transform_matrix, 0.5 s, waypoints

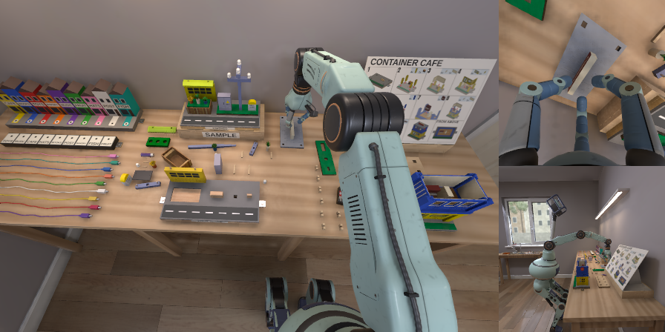R 661 66 831, 2 1 -100, 2 100 1, 35, tips 0 -26 146, 22 13 146, -22 13 146. Base. Camera 45 213 1448, 54 2 -84, 4 -100 0
matrix: -1.000 0.018 0.023 0.661 0.019 1.000 0.007 0.066 -0.023 0.007 -1.000 0.831; gripper: 0.035; thumb: 0.000 -0.026 0.146; index: 0.022 0.013 0.146; middle: -0.022 0.013 0.146
base: 0.000 0.000 0.000

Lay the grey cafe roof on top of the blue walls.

matrix: -0.999 0.018 0.029 0.662 0.018 1.000 0.006 0.066 -0.028 0.007 -1.000 0.792
